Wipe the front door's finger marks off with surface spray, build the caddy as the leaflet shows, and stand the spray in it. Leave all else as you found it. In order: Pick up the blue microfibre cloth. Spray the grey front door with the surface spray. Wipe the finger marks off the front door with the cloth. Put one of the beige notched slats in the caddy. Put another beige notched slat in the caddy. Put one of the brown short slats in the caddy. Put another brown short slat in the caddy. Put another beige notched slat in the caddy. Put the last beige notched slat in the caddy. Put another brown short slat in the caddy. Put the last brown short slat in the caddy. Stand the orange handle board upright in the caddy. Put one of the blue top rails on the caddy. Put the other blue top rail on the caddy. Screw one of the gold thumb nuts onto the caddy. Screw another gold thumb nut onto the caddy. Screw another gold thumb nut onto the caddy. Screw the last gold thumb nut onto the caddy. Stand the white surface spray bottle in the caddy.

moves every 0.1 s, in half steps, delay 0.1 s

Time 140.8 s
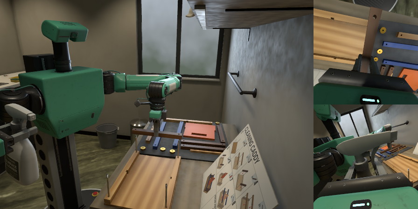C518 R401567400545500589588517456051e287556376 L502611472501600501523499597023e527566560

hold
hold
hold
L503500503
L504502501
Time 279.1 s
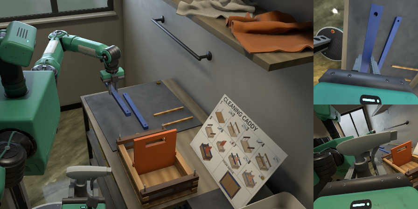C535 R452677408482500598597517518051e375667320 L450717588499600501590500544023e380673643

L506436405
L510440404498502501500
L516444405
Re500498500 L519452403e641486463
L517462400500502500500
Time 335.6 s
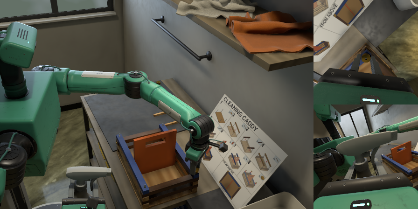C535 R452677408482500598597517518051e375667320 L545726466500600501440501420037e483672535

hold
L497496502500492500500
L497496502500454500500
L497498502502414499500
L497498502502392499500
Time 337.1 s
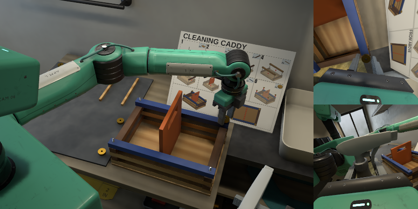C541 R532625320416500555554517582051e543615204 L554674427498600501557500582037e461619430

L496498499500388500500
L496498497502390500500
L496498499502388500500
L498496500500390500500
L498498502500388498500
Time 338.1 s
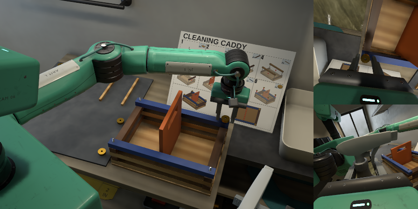C541 R532625320416500555554517582051e543615204 L554674427499600500401499513037e461618430

L496498499500388500500
L498496500502388500500
L498496500502386500500
L496498499500386500500
L496498499500396500500
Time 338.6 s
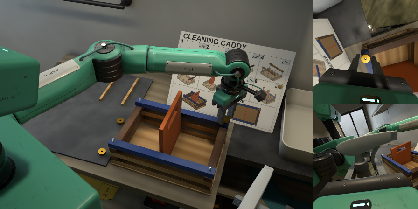C541 R532625320416500555554517583051e543615204 L554674427499600501438500421037e461617430

L496498499500434500500
hold
L496498499500496500500
L496498499500500500463
hold
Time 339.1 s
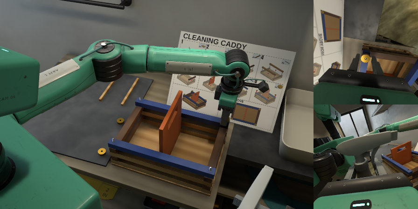C541 R532625320416500555554517582051e543615204 L554674427499600501464500407027e461617430

hold
hold
hold
hold
L496498499500546500500
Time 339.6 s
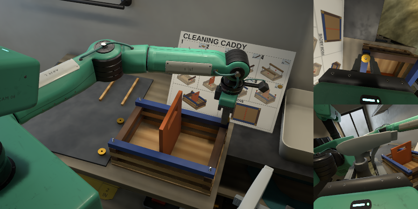C541 R532625320416500555554517582051e543615204 L554674427499600501464500407025e461617430

L496498499500592500500
L496498499498610500500
L496498499498612500500
L496498497498614500500
L496498497498614500500
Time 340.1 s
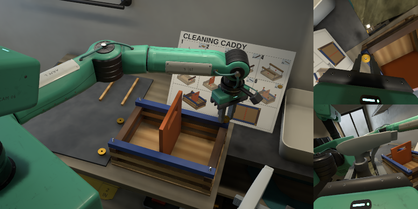C541 R532625320416500555554517582051e543615204 L554674427499600501403499475025e461618430

L494498497498612500500
L494498497498612500500
L494498497500612500500
L493498497500610500500
L492498498500614502500
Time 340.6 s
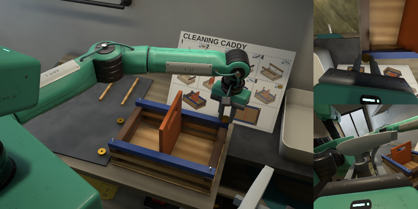C541 R532625320416500555554517582051e543615204 L554674427499600501421499561025e461618430

L492498498498614502500
L492498498498612502500
L492498498500612502500
L492498500500612502500
L492498500500612502500
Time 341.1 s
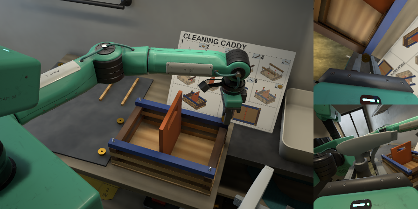C541 R532625320416500555554517582051e543615204 L555674427499600501523499597025e461619430

L492498500500610502500
L491498502500612502500
L491498502500610502500
L491498502500612502500
L493498503500612502500
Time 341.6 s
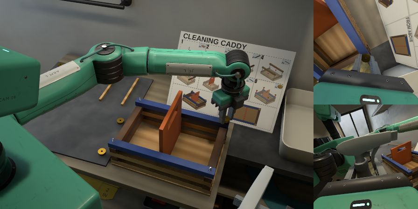C541 R532625320416500555554517582051e543615204 L554675427499600501595501531025e461619430

L493498503500610502500
L493498503500612502500
L493498503500612502500
L495498503500612502500
L495498503500610502500
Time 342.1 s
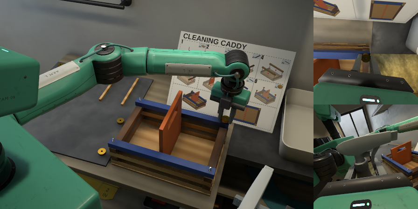C541 R532625320416500555554517582051e543615204 L554675427499600501576501434025e461620430

L495498503500612500500
L495498503500604500512
L496498501500566500500
L496498501500524500500
hold
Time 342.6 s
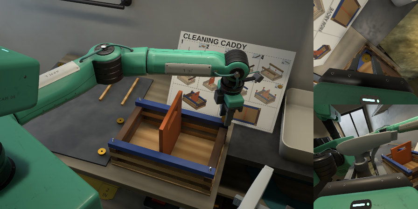C541 R532625320416500555554517582051e543615204 L554675427499600501515501401037e461620431

L498498500500492500500
L498496500500454500500
L496496499500412500500
L496496499502392500500
L496498499502388500500
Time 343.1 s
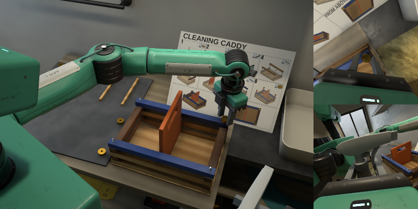C541 R532625320416500555554517582051e543615204 L554674427498600501554501416037e461620430

L496498499500388498500
L496498499500390498500
L496496499500388500500
L498496498500388500500
L498498500502388500500
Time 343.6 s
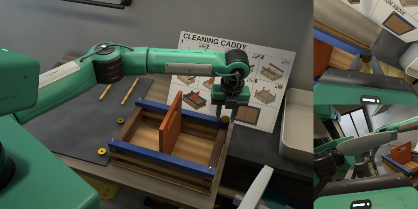C541 R532625320416500555554517582051e543615204 L554674427498600501599502514037e461619430

L496498499502388500500
L496498499500388498500
L496498501500390498500
L496498501500388500500
L496498499500388500500
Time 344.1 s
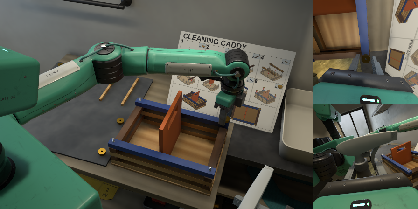C541 R532625320416500555554517582051e543615204 L554674427498600500539500592037e461619430

L498498500502388500500
L496498499502390500500
L496496499500390500500
L496496499500388500500
L496498499502388500500
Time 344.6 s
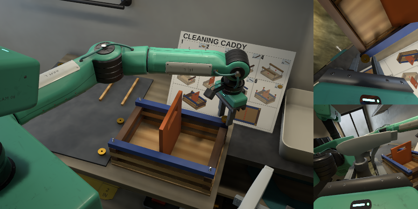C541 R532625320416500555554517582051e543615204 L554674427498600500441499581037e461619430

L498498500502388500500
L498498500500390500500
L496498499500390498500
L496498499502388500500
L496496499502388500500
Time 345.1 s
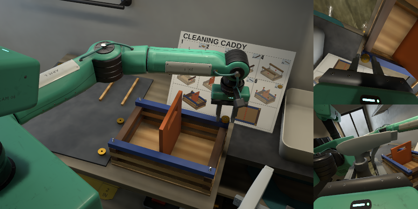C541 R532625320416500555554517582051e543615204 L554675427499600500400499502037e461618430

L498496500500390500500
L496498501500388500500
L496498499500386500500
L496498499502394500500e505508495
L496498499502434500500
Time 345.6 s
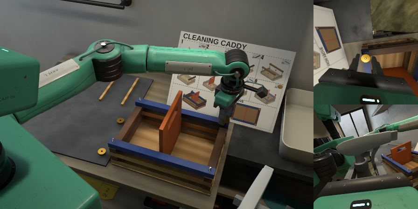C541 R532625320416500555554517582051e543614204 L554674427499600501454500411037e461618430

L496498499500476500500
hold
L498498500500500500463
hold
hold
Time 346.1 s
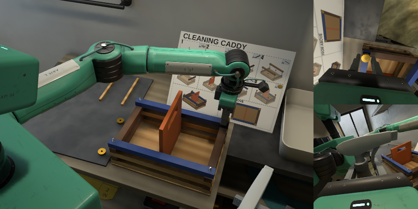C541 R532625320416500555554517582051e543614204 L554674427498600501464500407026e461618430

L496498499
hold
hold
L496498499498546498500
L496498499498592498500
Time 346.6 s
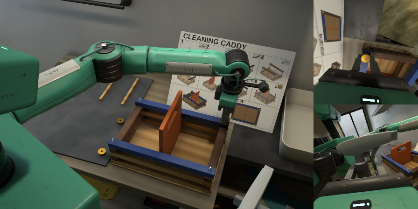C541 R532625320416500555554517582051e543614204 L554674427499600501453500412026e461618430

L496498499500612500500
L496498499500612500500
L496498497500612500500
L494498497500612500500
L494498497500612502500
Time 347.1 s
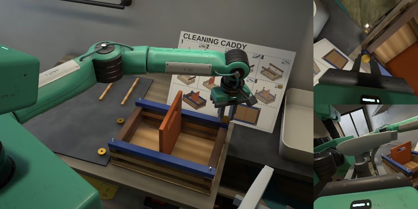C541 R532625320416500555554517582051e543614204 L554674427499600501400499494026e461619430

L494498497498614502500
L494498499498610500500
L494498501498612500500
L494498501500612500500
L494498501500610500500
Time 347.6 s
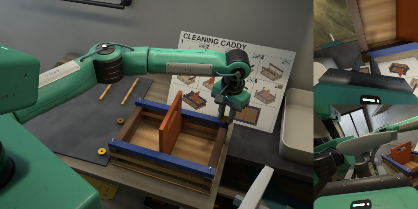C541 R532625320416500555554517582051e543614204 L554675427498600501444499583025e461619430

L494498499498612500500
L494498499498612500500
L494498499498614500500
L494498501498612500500
L494498501498610502500
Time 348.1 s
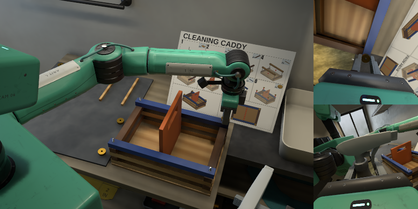C541 R532625320416500555554517582051e543614204 L554675427499600501533499594025e461619430

L494498501498610502500
L494498499500610502500
L494498499500612500500
L494498499498614500500
L494498501498614502500
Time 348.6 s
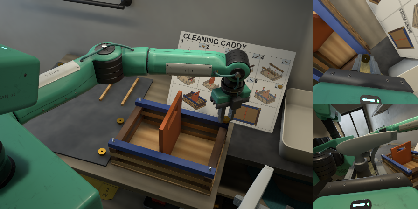C541 R532625320416500555554517582051e543614204 L554675427499600501599501511025e461620430

L494498501500612502500
L494498499500610500500
L496498499500500500500
hold
hold
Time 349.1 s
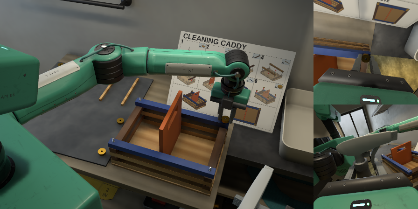C541 R532625320416500555554517582051e543614204 L554675427499600501595501470025e461620430

hold
hold
L496498501500498500517
hold
hold
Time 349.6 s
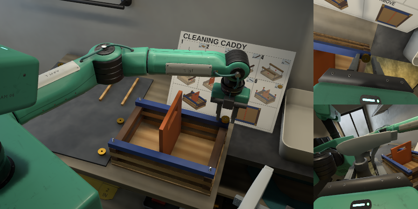C541 R532625320416500555554517582051e543614204 L554675427499600501596501470042e461620430

hold
hold
hold
L485456503500494498500
L468418506500488498500
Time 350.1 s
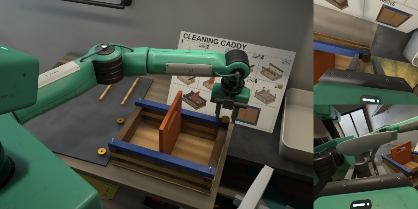C541 R532625320416500555554517582051e543614204 L553672427499600501596501472042e460618431

L445406512498480498500
L428418516498472500500
L416424522498468500500
L415430520498466500500
L410438521500464500500
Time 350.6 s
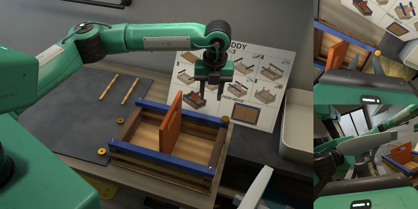C541 R532625320416500555554517582051e543614204 L535650432501600500600499497042e443607444

L406446522500462502500
L404466522498462502500
L404486522498462502500
L402500524500462502500
L402504524500462502500
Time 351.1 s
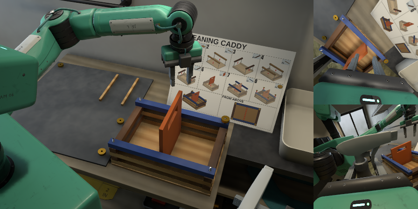C541 R532625320416500555554517582051e543614204 L511643437500600501595499531042e421604456

L404506524498462500500
L406510522498462500500
L406526522500462502500
L410544521500464502500
L412560522500466502500
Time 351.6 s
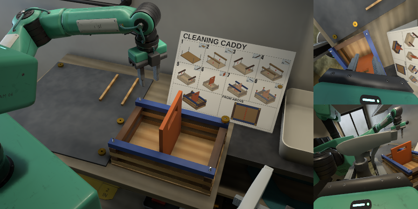C541 R532625320416500555554517582051e543614204 L487649443500600501579499562042e397608462

L414568522500466500500e415532508
L419572519500468500500e416532504
L426572516498472500500e425534500
L438564514500476500500e435530498
L451552511500482500500e456522496
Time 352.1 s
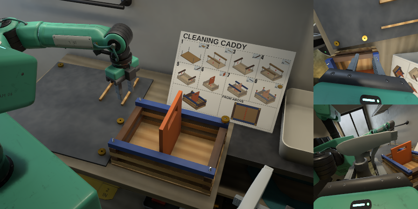C541 R532625320416500555554517582051e543614204 L467668448500600500559500581042e375617463

L466544508500488500500
L475546505500490502500
L485548503500494500500
L494546501
L498532500
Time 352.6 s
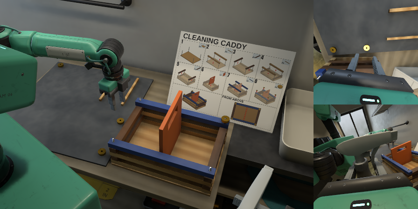C541 R532625320416500555554517582051e543614204 L462680450500600500553500585042e370622462

hold
L498500500
hold
hold
L498530502
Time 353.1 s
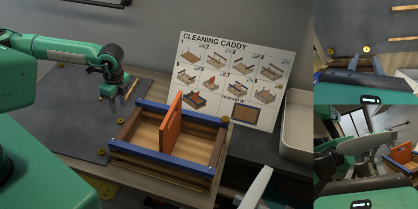C541 R532625320416500555554517582051e543614204 L462682450500600500553500585042e370623462

L499562504500500502497
L499576506
L499570506
L495550503
L496526499e502504500
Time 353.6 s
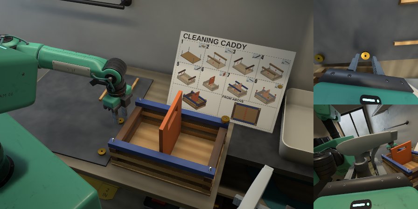C541 R532625320416500555554517582051e543614204 L462699451499600500553501585039e371630462

L498514500
L500512500
hold
L498502500
hold
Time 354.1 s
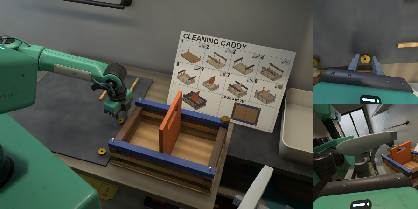C541 R532625320416500555554517582051e543614204 L462702451499600500553500585039e372631462

hold
L498498500500500500461
hold
hold
hold
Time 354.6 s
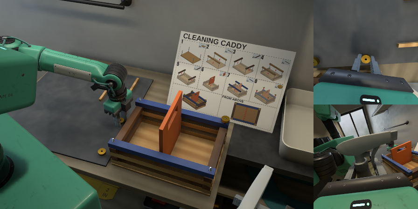C541 R532625320416500555554517582051e543614204 L462702451499600500553500585027e372631462

hold
hold
L496498499500500500510
L496498499500500500505
hold
hold
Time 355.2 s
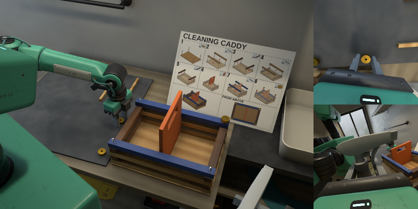C541 R532625320416500555554517582051e543614204 L462702451499600500553500585032e372631462

L498498500500492500500
L498498500500478500500
L498498500500468500500
L498500500500466498500
L498500500500466498500
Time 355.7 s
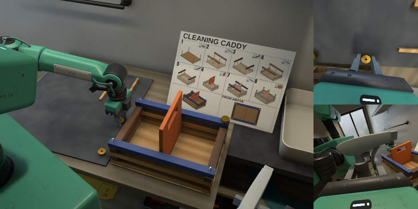C541 R532625320416500555554517582051e543614204 L462702451499600500535500594032e371631462

L498498500498464500500
L498498500498472500500
hold
hold
L496498499500500500500
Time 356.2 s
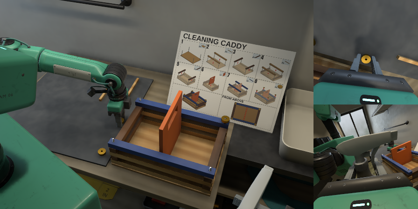C541 R532625320416500555554517582051e543614204 L462702451500600499517501599032e371632462

L496498499500500500468
L498498500
hold
hold
hold
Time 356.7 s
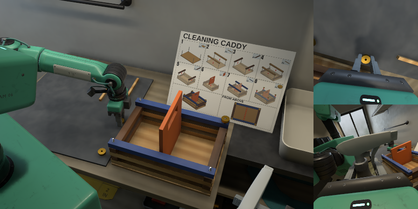C541 R532625320416500555554517582051e543614204 L462702451499600499517501599025e371632462

hold
hold
hold
hold
hold
L500454500
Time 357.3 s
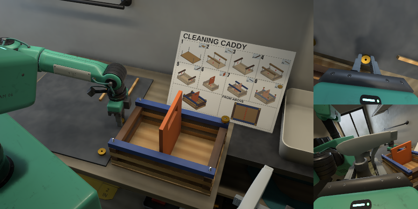C541 R532625320416500555554517582051e543614204 L462702451499600499517501599025e371632462

L500410500
L498390498e500452502
L496392497
L496392499
L498400500
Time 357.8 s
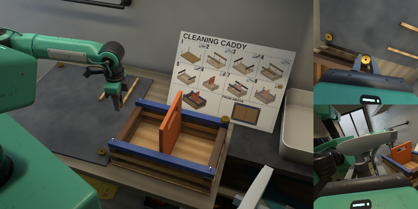C541 R532625320416500555554517582051e543614204 L462676451500600499517501599025e370621462

L498436500
hold
hold
hold
L496498499502500500500
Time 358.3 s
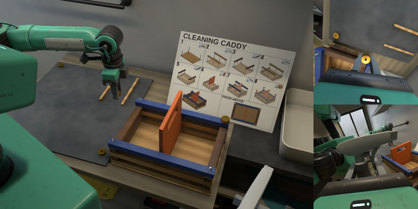C541 R532625320416500555554517582051e543614204 L462668451499600499517501599025e370618462

L501494494502498500500
L521468476500492500500
L541440457500484500500
L552426445500482500500e569458503
L554424441500480498500e569452499
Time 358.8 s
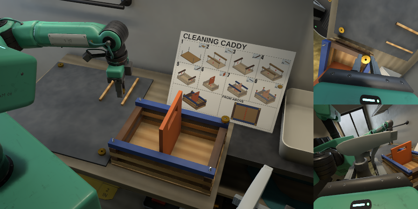C541 R532625320416500555554517582051e543614204 L470657443499600500507500600025e380613463

L557428440500480498500
L559436438500478500500
L562442435500478500500
L564452431500476500500
L565470429500476500500
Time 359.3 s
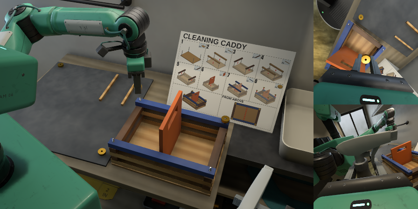C541 R532625320416500555554517583051e543614204 L487641427499600501487499599025e402602460

L569486426498474500500
L572494424498474498500
L572498424500474498500e590480465
L572502422500472500500e592480459
L570510424500472500500e590488454
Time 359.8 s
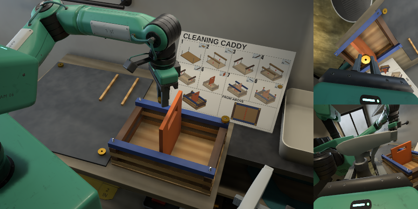C541 R532625320416500555554517583051e543614204 L507640406499600500463499593025e427596451

L567526429500476498500e582502457
L564542435500478498500e577512458
L561554437498478500500
L557560440498478500500
L554566441500478498500
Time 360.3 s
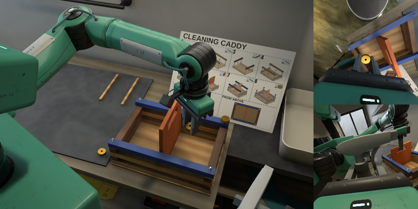C541 R532625320416500555554517582051e543614204 L524652389499600500444500583025e447599440

L550564444500480498500
L539554457500486500500
L528542469500490500500
L518538479500492500500
L511534484500488498500
